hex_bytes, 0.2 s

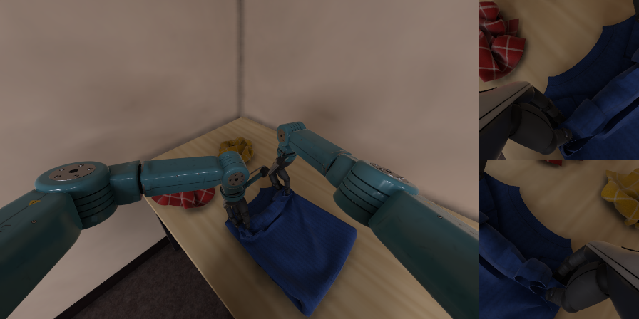R 166 510 433, 41 80 -44, -55 60 58, 4, tips 17 39 124, 22 58 125, 4 58 125. L 17 510 296, 41 80 -44, 54 -61 -58, 2, tips 16 -40 123, 19 -57 125, 4 -56 124. Base. Head 0 40. Camera 1345, 0 64 77, 100 0 0

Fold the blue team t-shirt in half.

81481D8278307F67FAFFF8008008008008008008008008008097C18177DA7F27F9FEA800800800800800800800800800800800800800800
